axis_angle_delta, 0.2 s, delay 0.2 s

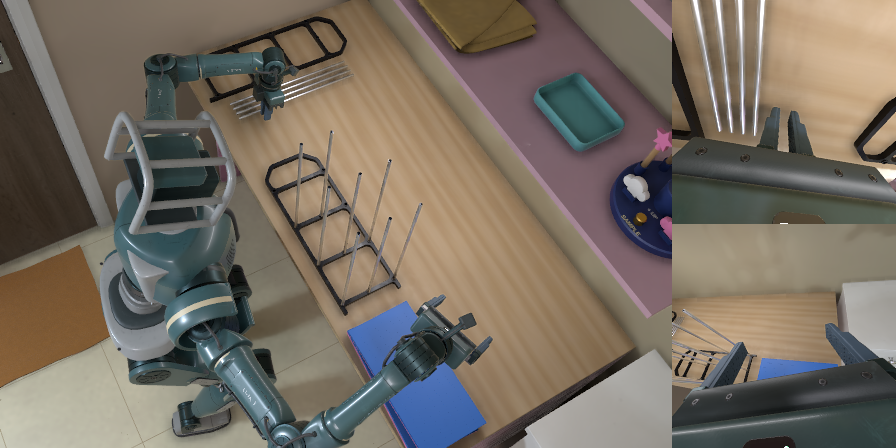R 513 -413 446, 74 36 -57, 44 -90 0, 110. L 374 488 37, -12 -6 -99, 14 -99 4, 13. Base. Camera 8 -785 1728, 23 44 -87, 94 -32 8

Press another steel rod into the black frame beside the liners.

right position: 0.0 0.0 0.0
left position: -0.6 0.7 -0.3; rotation: 0.53 0.64 0.56 3.5
base: 0.0 0.0 0.0
